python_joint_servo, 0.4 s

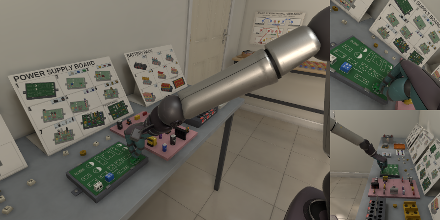R joints -12 23 13 101 -51 23 62, 586 186 831, 10 1 -100, 99 4 10, 0, tips 15 41 124, 17 50 125, 7 44 72, -10 40 64, -21 39 59. Torso joints 483. Base. Camera 182 515 1251, 58 -68 -45, -76 -65 2
arm.servo_j([-0.211, 0.403, 0.225, 1.766, -0.898, 0.396, 1.085])
arm.gripper.move(0.000)
arm.move_thumb(0.015, 0.041, 0.124)
arm.move_index(0.017, 0.050, 0.125)
arm.move_middle(0.007, 0.044, 0.072)
arm.move_ring(-0.010, 0.040, 0.064)
arm.move_little(-0.021, 0.039, 0.059)
torso.move(0.483)
base.move(0.000, 0.000, 0.000)

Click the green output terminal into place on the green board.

arm.servo_j([-0.232, 0.417, 0.197, 1.778, -0.932, 0.374, 1.126])
arm.gripper.move(0.001)
arm.move_thumb(0.017, 0.059, 0.116)
arm.move_index(0.020, 0.033, 0.117)
arm.move_middle(0.007, 0.044, 0.068)
arm.move_ring(-0.010, 0.040, 0.059)
arm.move_little(-0.020, 0.040, 0.055)
